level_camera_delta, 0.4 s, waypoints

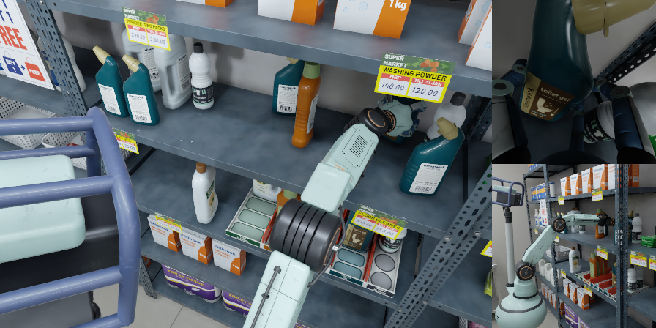R 460 580 819, 72 27 64, 66 0 -75, 73, tips 0 -79 146, 19 20 148, -18 21 147. Base. Camera 1071, 0 69 72, 100 0 0

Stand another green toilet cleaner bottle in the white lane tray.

R498480501499500500485t500534505i494478494m506478494 B500500500
